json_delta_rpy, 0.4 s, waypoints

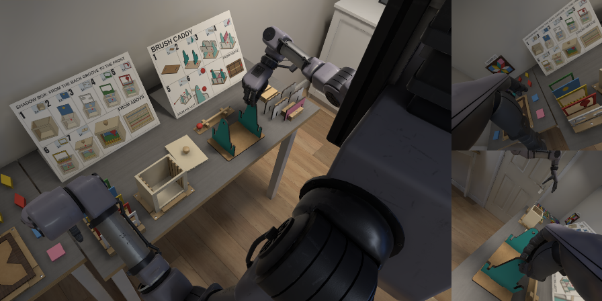R 500 -401 981, 2 10 -100, 10 99 10, 5, tips 15 36 124, 21 56 125, 5 56 125, -12 43 56, -28 40 50. L 540 330 1090, 0 0 -100, -100 0 0, 96, tips 15 12 123, 26 -105 124, 5 -106 125, -16 -106 122, -40 -102 103. Base. Camera 55 385 1828, 35 -50 -79, -78 -63 5

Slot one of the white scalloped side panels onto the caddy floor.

{"right": {"position": {"x": -0.7, "y": -25.3, "z": 28.2}, "rotation": {"roll": -0.1, "pitch": 0.0, "yaw": -11.2}, "grip": 0.20, "thumb": {"thumb_x": 0.0, "thumb_y": -7.0, "thumb_z": 0.0}, "index": {"index_x": 1.0, "index_y": 7.0, "index_z": 0.0}, "middle": {"middle_x": 0.0, "middle_y": 8.0, "middle_z": 0.0}, "ring": {"ring_x": 0.0, "ring_y": -1.0, "ring_z": 5.0}, "little": {"little_x": 1.1, "little_y": -2.3, "little_z": 6.4}}, "left": {"position": {"x": 0.0, "y": -0.1, "z": 0.0}}, "base": {"forward": 0.1, "left": -0.1, "turn_left": 0.0}}
